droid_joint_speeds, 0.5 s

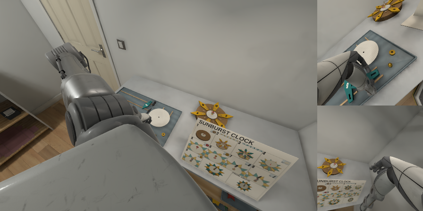R joints 117 48 -65 112 -90 98 -90, 449 3 1465, 0 0 -100, 100 0 0, 104, tips 9 -10 133, 25 112 135, 7 113 135, -11 113 131. L joints -26 89 -54 124 -22 -39 122, 224 458 904, -17 -12 -98, -92 -35 20, 12, tips 16 -30 122, 18 -70 123, 7 -48 70, -11 -45 62. Torso joints 925. Base. Head 59 50. Camera 93 69 1619, 34 55 -76, 85 -52 0

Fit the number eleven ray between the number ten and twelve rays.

[0.01, 0.00, 0.00, -0.01, 0.01, 0.01, -0.01, 0.00, 0.000, 0.000, 0.000, 0.000, 0.000, 0.000, 0.000, 0.000, 0.000, 0.000, 0.000, 0.000, 0.40, 0.48, 0.08, 0.17, 0.60, 0.31, -0.46, 1.00, 0.000, 0.000, 0.000, 0.000, 0.000, 0.000, 0.000, 0.000, 0.000, 0.000, 0.000, 0.000, -0.006, 0.000, 0.000, 0.000, 0.00, 0.00]
